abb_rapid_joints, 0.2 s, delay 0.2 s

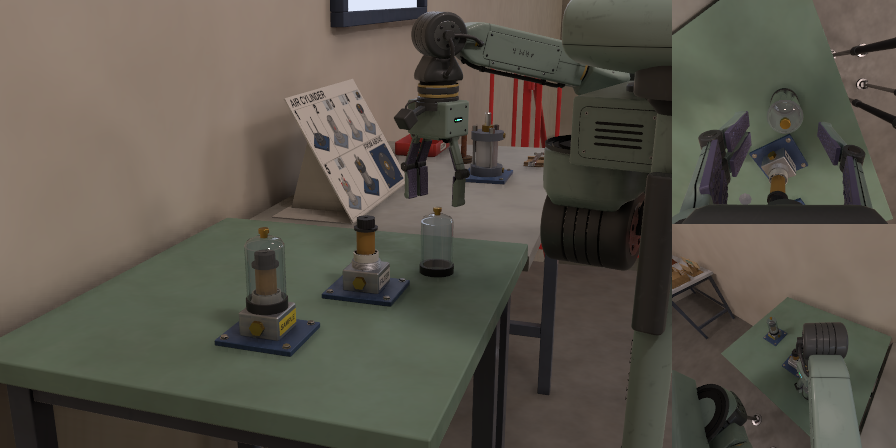R joints 87 108 -55 129 -53 103 -26, 509 -81 134, 0 0 -100, -98 21 0, 78. Torso joints 578. Base. Camera -111 980 434, 59 -76 -28, -79 -61 -2
MoveAbsJ [87.0,107.8,-55.4,128.6,-53.5,103.4,-26.0], vmax, fine, tool0;
g_MoveTo 78.0;
Set_torso [578.4];
Set_base [0.0,0.0,0.0];

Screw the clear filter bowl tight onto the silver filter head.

MoveAbsJ [87.5,106.0,-57.9,131.4,-56.0,101.7,-25.2], vmax, fine, tool0;
